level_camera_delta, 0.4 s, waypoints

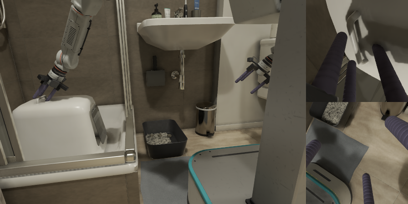R 537 208 1019, -51 76 39, 28 -28 92, 116. L -580 203 850, -66 75 -9, 74 66 10, 49. Camera 712, -1 28 96, 100 4 0

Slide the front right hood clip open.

R500500500500500500500 L504497502500500499501
